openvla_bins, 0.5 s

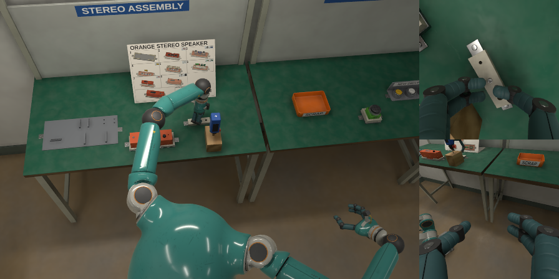R 553 304 1559, -45 -31 84, 85 -42 30, 62, tips 0 -40 145, 12 39 147, -12 39 147. L -51 -98 1878, -9 59 80, 38 -72 58, 10, tips 0 14 129, 12 -13 131, -12 -13 131. Base. Camera 1591, 5 -51 -86

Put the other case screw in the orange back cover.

128 128 128 128 128 128 126 128 128 128 128 128 128 128 128 128 127 134 138 128 128 128 19 128 128 128 128 128 128 128 128 128 128 128 128
